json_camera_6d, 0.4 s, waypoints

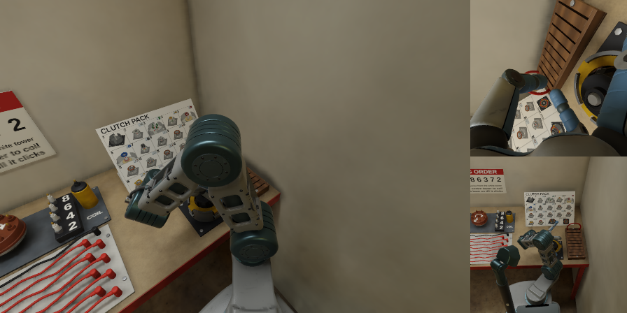R -85 66 753, 43 -4 90, -75 53 38, 13, tips 0 -16 157, 124 0 138, 0 16 157, -124 0 138. Base. Camera 1553, 0 -77 -64
{"arm": {"position": [-0.085, 0.066, 0.753], "rotation": [0.498, 0.844, -0.198, -0.753, 0.534, 0.385], "gripper": 0.013, "thumb": [0.000, -0.016, 0.157], "index": [0.124, 0.000, 0.138], "middle": [0.000, 0.016, 0.157], "ring": [-0.124, 0.000, 0.138]}, "base": [0.000, 0.000, 0.000]}

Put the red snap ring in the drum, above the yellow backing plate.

{"arm": {"position": [-0.047, -0.006, 0.805], "rotation": [0.084, 0.989, -0.123, -0.856, 0.135, 0.499], "gripper": 0.013, "thumb": [0.000, -0.015, 0.157], "index": [0.124, 0.000, 0.138], "middle": [0.000, 0.016, 0.157], "ring": [-0.123, 0.000, 0.139]}, "base": [0.000, 0.000, 0.000]}
